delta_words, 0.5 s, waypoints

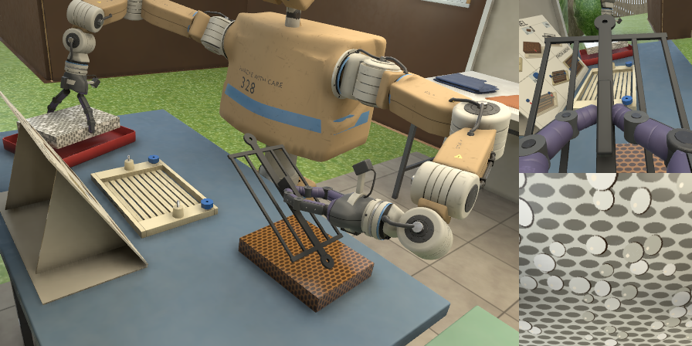R -505 503 1204, -13 97 -21, 86 0 -52, 126, tips 0 -90 135, 0 90 136. L 98 378 680, -74 15 66, 67 11 73, 5, tips 0 11 145, 0 -11 146. Base. Camera 570, 4 45 89, 100 -9 0

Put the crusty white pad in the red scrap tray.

R right 1 down 14t500537512i500437513 L close 5t500473485i500540472 B500500500
